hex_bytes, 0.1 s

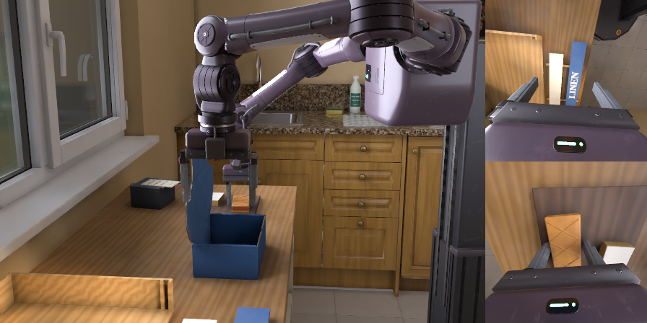R -11 559 1829, 0 100 -1, -100 0 4, 65. L -45 303 1033, 0 100 0, 99 0 -11, 110. Base. Camera 588, 0 23 97, 100 1 0

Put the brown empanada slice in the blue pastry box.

8008008008008008009A0800800800800800800000800800800
